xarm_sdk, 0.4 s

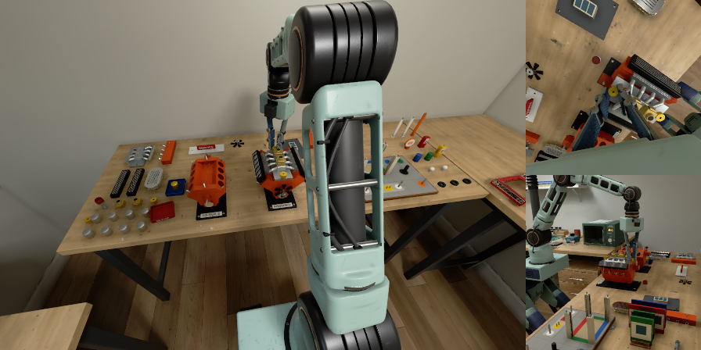R 569 -9 961, -1 0 -100, -68 -73 1, 20. Base. Camera -1 123 1392, 70 -11 -71, -15 -99 0
arm.set_servo_cartesian([568.6, -9.3, 960.8, 179.6, 0.5, -42.9])
arm.set_gripper_position(120)
base.move(0.0, 0.0, 0.0)

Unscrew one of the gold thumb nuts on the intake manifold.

arm.set_servo_cartesian([569.8, -9.4, 958.8, 180.3, 0.6, 11.9])
arm.set_gripper_position(72)
base.move(0.0, 0.1, 0.0)
